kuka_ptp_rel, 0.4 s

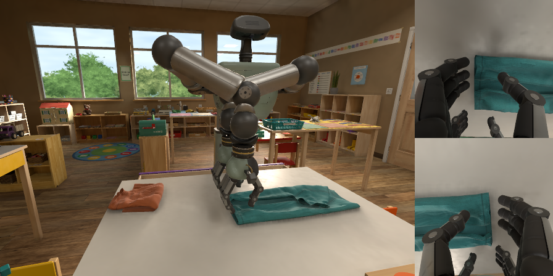R joints 107 28 -126 95 -61 12 -114, 554 -185 844, 0 0 -100, 0 -100 0, 47, tips 0 -33 145, 23 32 147, 0 32 147, -23 32 147. L joints 97 -20 -109 75 -72 12 96, 425 -181 842, 0 1 -100, 0 100 1, 47, tips 0 33 145, 23 -32 147, 0 -32 146, -23 -32 147. Torso joints 692. Base. Camera 1063 -377 1167, -96 17 -23, 18 98 0

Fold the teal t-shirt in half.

R: PTP_REL {A1 -2.55, A2 0.30, A3 -0.10, A4 -0.47, A5 2.51, A6 -1.35, A7 -0.79}
R: GRIP(47.3)
L: PTP_REL {A1 -1.72, A2 -2.59, A3 -2.43, A4 -3.77, A5 0.00, A6 -0.09, A7 -1.18}
L: GRIP(47.6)
